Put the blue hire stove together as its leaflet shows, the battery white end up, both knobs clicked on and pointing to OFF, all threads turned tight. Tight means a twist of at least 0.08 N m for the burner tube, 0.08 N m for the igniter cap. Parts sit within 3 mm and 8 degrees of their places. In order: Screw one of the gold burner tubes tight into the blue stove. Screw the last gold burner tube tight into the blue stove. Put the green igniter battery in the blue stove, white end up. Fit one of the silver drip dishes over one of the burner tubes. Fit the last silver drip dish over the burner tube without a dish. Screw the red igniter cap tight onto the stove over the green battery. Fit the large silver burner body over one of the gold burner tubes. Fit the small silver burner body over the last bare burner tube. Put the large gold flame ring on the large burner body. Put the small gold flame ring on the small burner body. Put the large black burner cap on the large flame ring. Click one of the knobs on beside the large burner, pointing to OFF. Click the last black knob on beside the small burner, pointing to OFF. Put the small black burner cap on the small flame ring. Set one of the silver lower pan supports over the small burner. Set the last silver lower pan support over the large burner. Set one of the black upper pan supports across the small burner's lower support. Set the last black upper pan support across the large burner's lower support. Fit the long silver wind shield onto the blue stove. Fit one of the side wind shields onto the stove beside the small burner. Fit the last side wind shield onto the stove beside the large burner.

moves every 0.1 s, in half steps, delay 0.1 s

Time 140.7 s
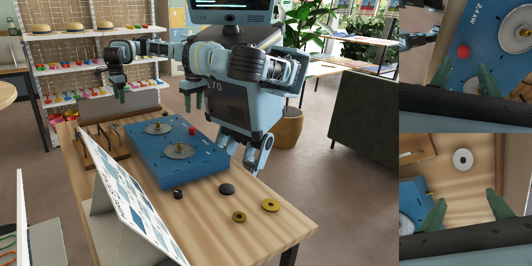C528 R404623565500600500439500579072e422569640 L499606510500600500432500427046e541544444

R471556482500462500500 L548480433500434500500e585482461
R470560484501464502505 L552492431500430500500e590496461
R471568486501466502500 L554498430500426500500e596498465
R478564489500474500500 L553502429500428500500e598502470
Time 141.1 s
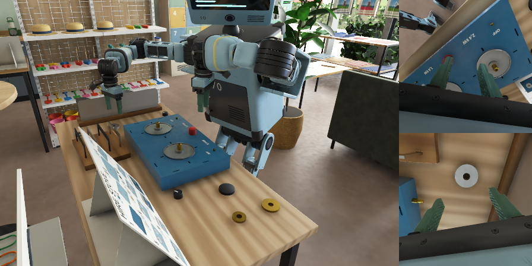C528 R398637561500600501419500559082e419572634 L510602495499600500477500403046e562542436

R489554494500484500500 L555500428500428500500e601504478
R495536498 L555500428499426498500e601510482
R497512499 L554498430500428500500e600512491
R500502500498500501500 L554500430500428500500e600518496
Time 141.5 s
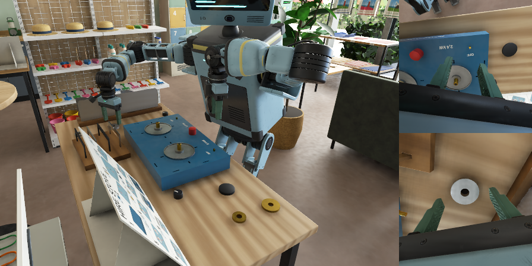C528 R395647560500600501413500550082e418574632 L522602480500600500533500405046e585544431

L555502428499426498500e596520502
L553498429497428499500
L553498429498428501500
L553500429500428500500
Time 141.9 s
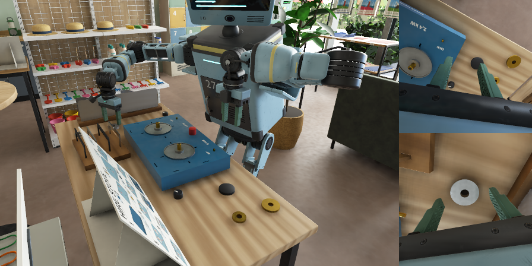C528 R395647560500600500413500550082e419574632 L533603464500600500578500438046e606550433

L555500428499426498500
L554500430499426498500
L553500429497426499500
L553500429497428499500
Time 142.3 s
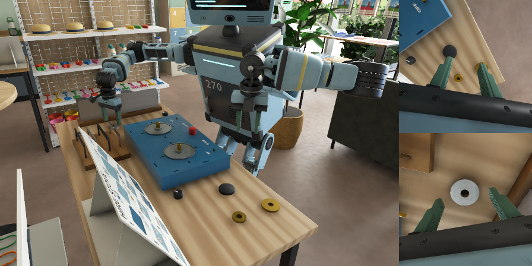C528 R396647560500600500413500550082e419574632 L545603448500600501599500490046e622558437

L553500429498428501500
L546500438500436500500
L537500452499450498500
L522500469499470498500
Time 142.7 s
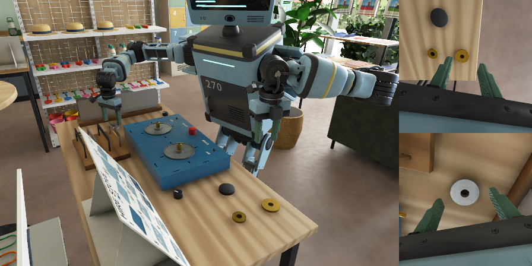C528 R396647560500600500413500550082e419574632 L556603433499600501592500540046e631563442

L509500485498488501500
L501500497
L499500503499500498500
hold
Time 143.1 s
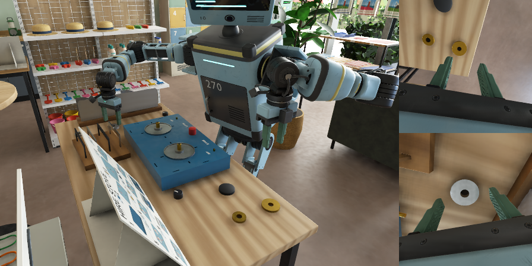C528 R396647560500600500413500550082e418574632 L558603430500600500587500549046e632564442

hold
R501516497
R501530497
R502532499
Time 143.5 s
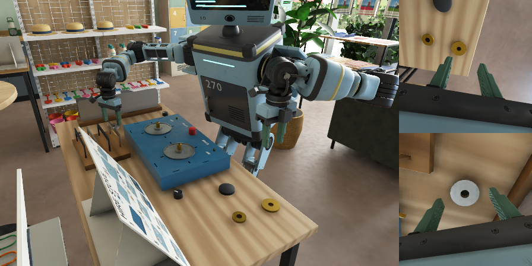C528 R396649560500600500413500550082e418575631 L558603431500600500587500549046e632564442

R500526500
R501516502
hold
hold
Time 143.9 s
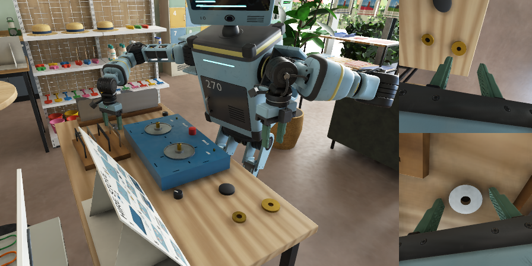C528 R396654560500600500413500550082e418576631 L558603431500600500587500549046e632564442

R500498500501500502460
R500500500501500502460
R500500500500500500460
R500500500500500500460
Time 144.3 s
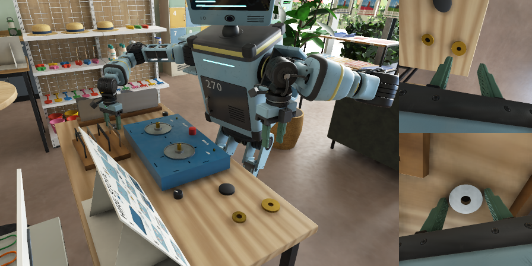C528 R396654560499600500413499550055e418576631 L558603431500600500587500549046e632564442

R500500500500500500490
R500500500500500500490
R500500500500500500490
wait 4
R500474500
R499444498
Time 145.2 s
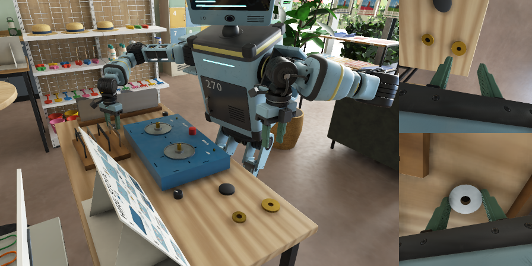C528 R396654560500600500413499550055e418576631 L558603431500600500587500549046e632564442

R501418497
R504406498
R513402488499500498500
R527412476e495474487
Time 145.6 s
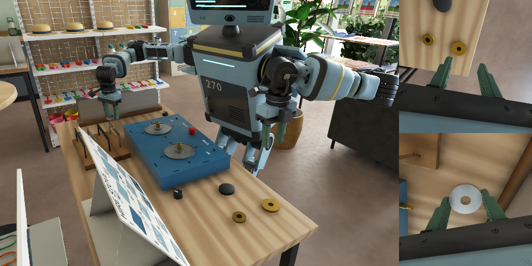C528 R396635559499600500413499550055e419571633 L558603431500600500587500549046e632564442

R545432458
R563454442
R572478434
R573494431
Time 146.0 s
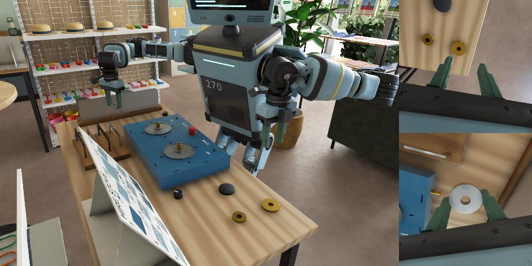C528 R408621549499600500413499550055e416568625 L558603431500600500587500549046e632564442

R575500430e483492427
R577500429e486490424
R575500430e489494420
R577500429e493496414
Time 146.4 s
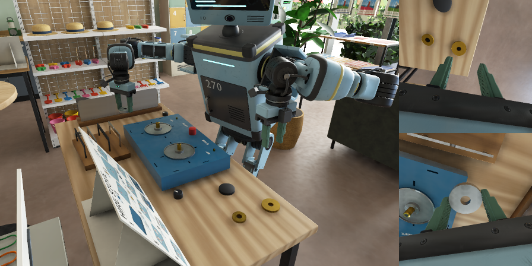C528 R424621534499600500413499550055e412566608 L558603431500600500587500549046e632563442

R577500429e498498410
R575498430e504496410
R573502431e510498407
R575500430e515498405
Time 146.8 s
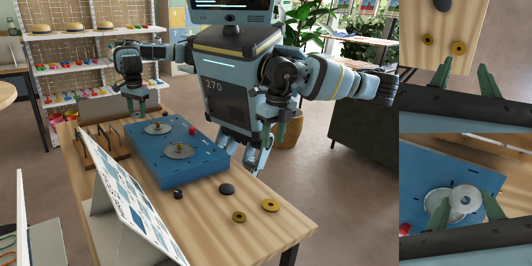C528 R441621518499600500413499550055e413566588 L558603431500600500587500549046e632563442

R578500431e521498405
R575500430e528498406
R573500431e534498408
R576500432e540498412
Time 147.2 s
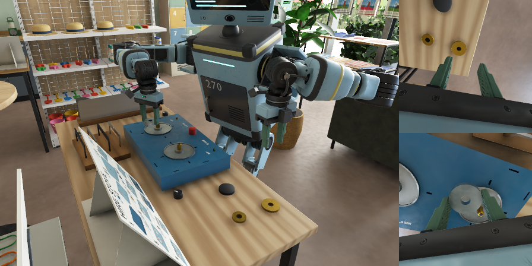C528 R458621503499600500413499550055e419565566 L558603431500600500587500549046e632564442

R576500432e547500414
R575498430e553500418
R575502430e557502418
R572502434e558500426
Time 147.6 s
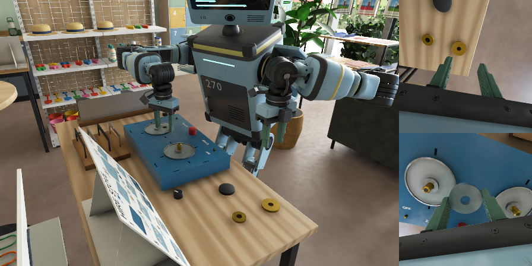C528 R474621487499600500413499550055e430565547 L558603431500600500587500549046e632563442

R556510451e547506446
R535516468e532508467 L500498500
R514524486
R503522497
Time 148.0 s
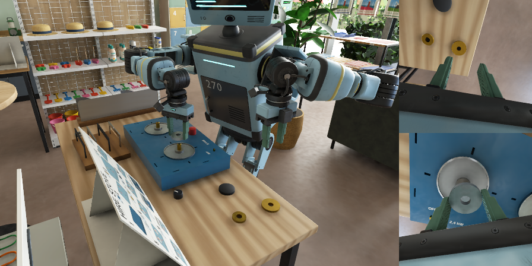C528 R485624478499600500413499550055e438567539 L558603431500600500587500549046e632564442

R500512500
hold
hold
hold
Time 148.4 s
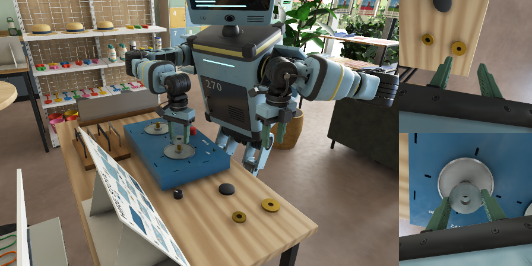C528 R485627478499600500413500550055e438568539 L558603431500600500587500549046e632564442

R498508501502500499500
R497514499
R499516498
R499516498
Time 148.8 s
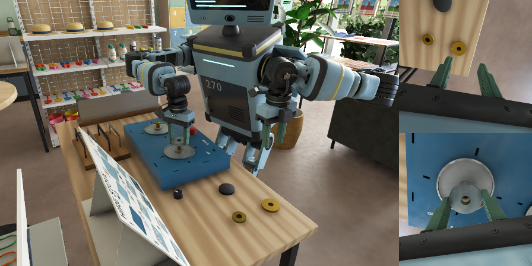C528 R485629477500600501413499550055e438570539 L558603431500600500587500549046e632564442

R500522500
R500526500
R500526500
R500520500
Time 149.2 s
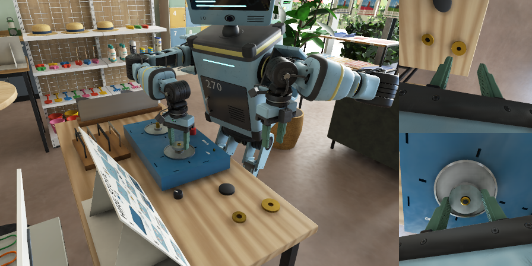C528 R485634477500600501413499550055e438573539 L558603431500600500587500549046e632564442

R501510502
hold
hold
hold
R500502500500500500516
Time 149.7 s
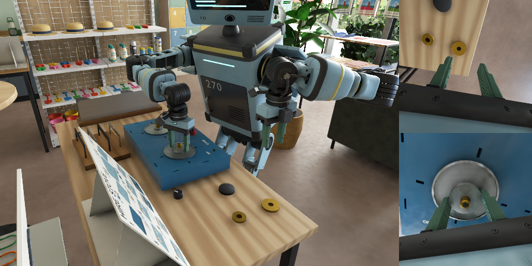C528 R485635477500600501413499550054e438573539 L558603431500600500587500549046e632564442

hold
hold
hold
R498484501
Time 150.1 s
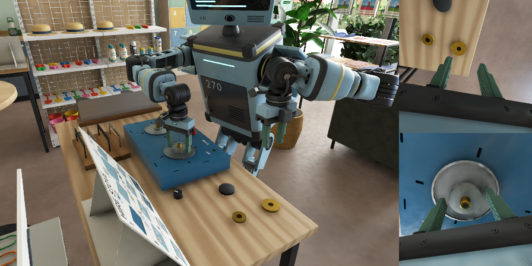C528 R485636477500600501413499550070e438573539 L558603431500600500587500549046e632564442

R496460502
R477448512
R444456527e462472539
R419472540e448478558
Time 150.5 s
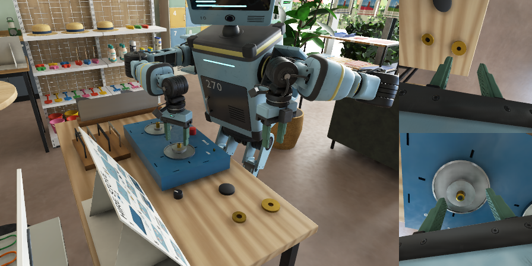C528 R479626480499600500413499550070e433568543 L558603430500600500587500549046e632563442

R410490544e446492568
R406498545e447500571
R407500547e454500573
R405500548e459500575
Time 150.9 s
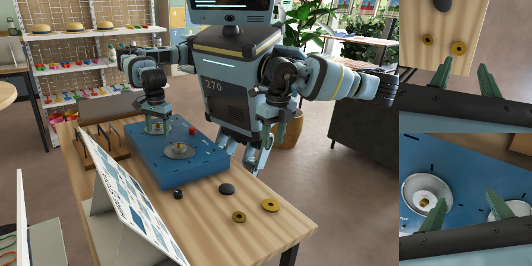C528 R459625490500600500413500550070e422567559 L558603431500600500587500549046e632564442

R404498546e465498573
R407502547e469502571
R407500547e473500572
R406498545500500500497e480500567
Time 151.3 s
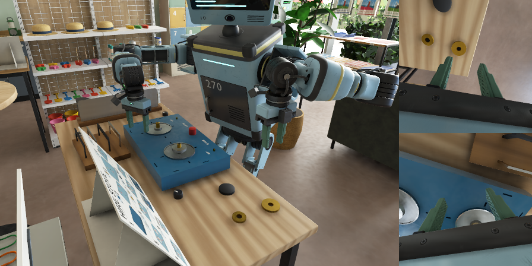C528 R438625501500600500413500550070e415567575 L558603431500600500587500549046e632563442

R406500545e483500563
R407500547e486500562
R407500547e490502554
R406498545e493500552
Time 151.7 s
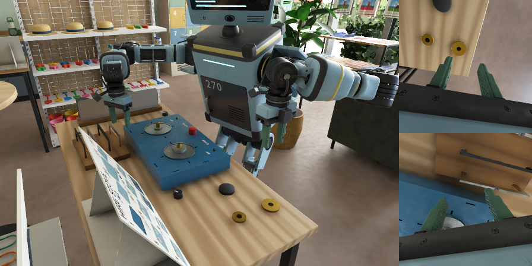C528 R417625511500600500413500550067e412567588 L558603431500600500587500549046e632564442

R407502547e495502545
R407498547e497500540
R407500547e498502533
R408500544e500500526
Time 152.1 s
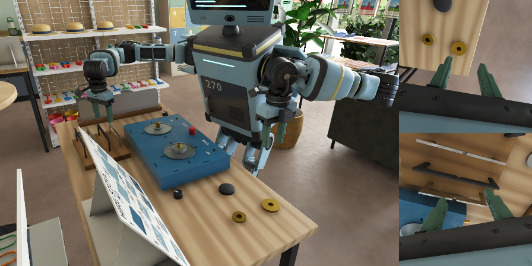C528 R396625521501600500413500550067e412568597 L558603431500600500587500549046e632564442

R407500547
R407500547
R407502547
R412514545
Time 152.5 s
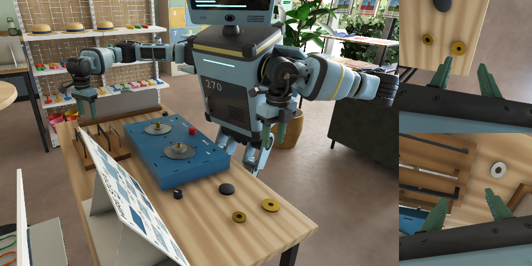C528 R375625532501600500413501550067e412569600 L558603431500600500587500549046e632564442

R417534541
R431560533
R455582521e503528481
R477584512
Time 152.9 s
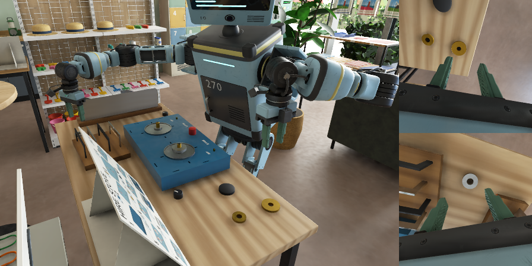C528 R361637539501600500413501550067e412574597 L558603431500600500587500549046e632563442

R493566503
R500542500
R499516498
R499504498499500503500
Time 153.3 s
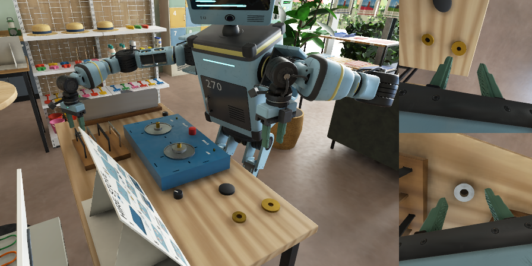C528 R360647540501600500413500550067e412578595 L558603431500600500587500549046e632563442

hold
hold
R504514500
R506528500
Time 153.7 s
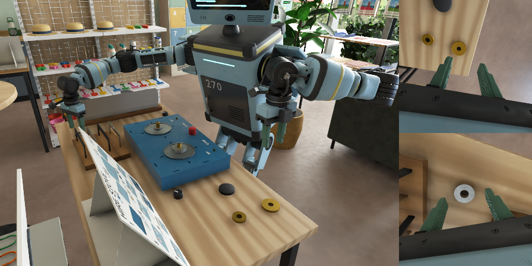C528 R360648539500600500413500550067e412579595 L558603431500600500587500549046e632563442

R504532500
R502526499
R500516500
hold
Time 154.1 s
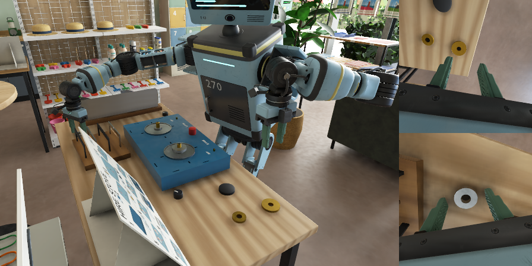C528 R361654540500600500413500550067e413581595 L558603431500600500587500549046e632563442

hold
R502500499500500500460
R500500500500500500460
R500500500500500500460
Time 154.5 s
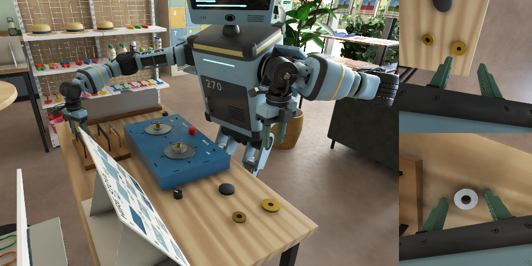C528 R361654540500600500413500550051e413581595 L558603431500600500587500549046e632563442

R500500500500500500460
R500500500500500500461
hold
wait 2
R500474500
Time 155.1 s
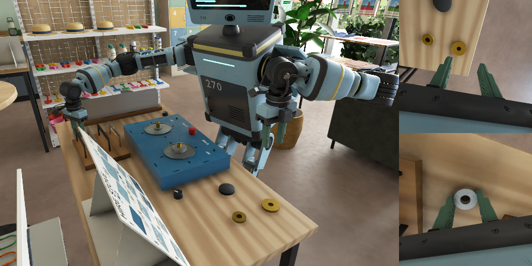C528 R361654540500600500413500550039e413581595 L558603431500600500587500549046e632563442

R500444500
R501418497
R504408498e496454510
R516404498
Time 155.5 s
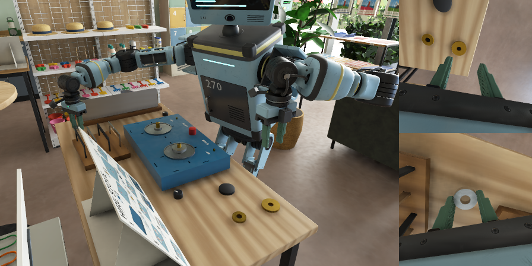C528 R361640539499600500413500550039e412574598 L558603431500600500587500549046e632563442

R535410496
R560430493
R582452488
R593478485
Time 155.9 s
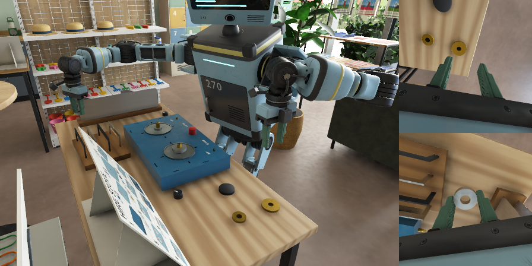C528 R371623538499600500413499550039e412568605 L558603431500600500587500549046e632563442

R599492483e502492525
R602500484e501494519
R602502484e501498513
R603502483e501500502
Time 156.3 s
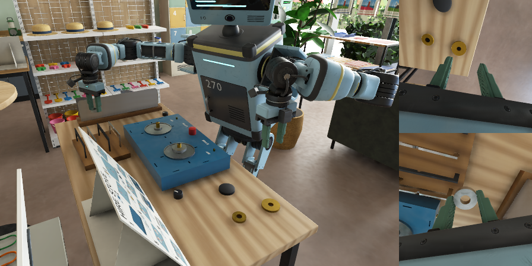C528 R392621535499600500413499550039e412567610 L558603431500600500587500549046e632564442

R603502483e500500496
R603502483e499498492
R602504484
R603502483
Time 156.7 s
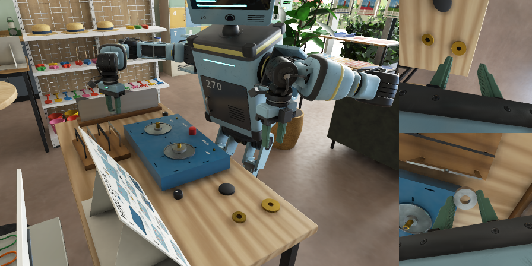C528 R415621532499600500413499550039e412566608 L558603431500600500587500549046e632564442

R602500484
R602500484501500497500
R602500484e499494451
R602502484e501492445
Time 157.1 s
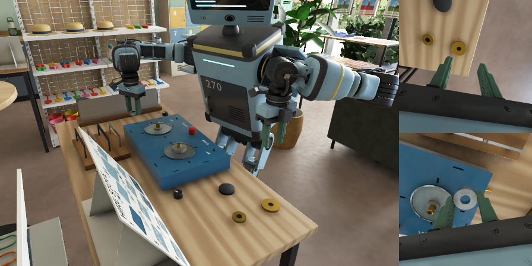C528 R437621528499600501414499550039e412566599 L558603431500600500587500549046e632564442

R595502485e502494443
R573510489
R547520494
R523524497
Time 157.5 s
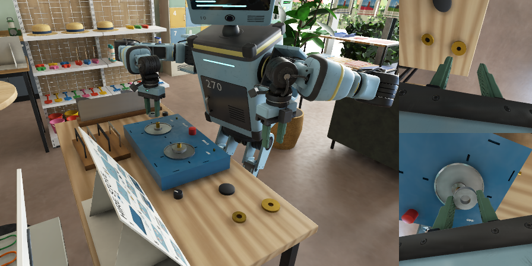C528 R456623525499600501413499550039e412566589 L558603430500600500587500549046e632564442

R506520500
R500512500
hold
hold
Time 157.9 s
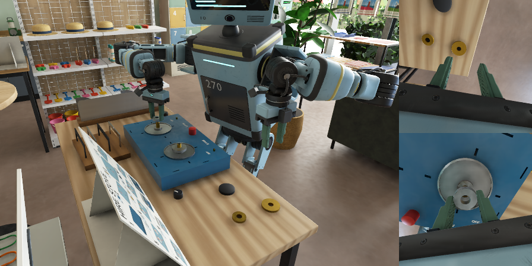C528 R457626525500600500413499550039e412568588 L558603431500600500587500549046e632564442

hold
R500506500
R502514499
R503518501
R500516500
